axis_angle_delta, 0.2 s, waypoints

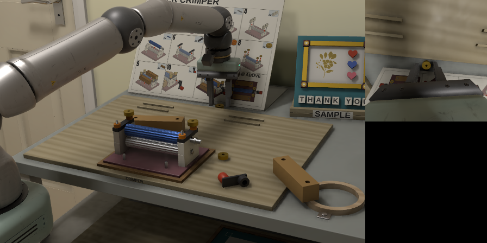R 753 -158 23, 0 0 -100, -20 98 0, 36. Camera -659 -831 611, 81 45 -38, 47 -88 -5

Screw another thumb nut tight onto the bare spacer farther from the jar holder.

position: 0.0 0.1 -0.8; rotation: -0.01 -0.01 1.00 3.0
